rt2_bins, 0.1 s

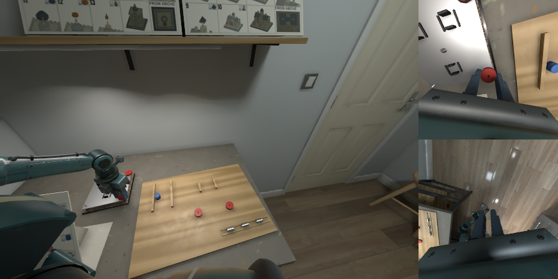R 286 -467 281, 0 -1 -100, -50 -86 1, 12. L 317 503 47, -1 0 -100, 12 -99 0, 32. Base. Camera 112 29 591, 77 27 -58, 33 -94 0

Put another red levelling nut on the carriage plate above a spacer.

0 128 128 128 128 128 128 227 128 128 128 128 127 167 146 128 128 128
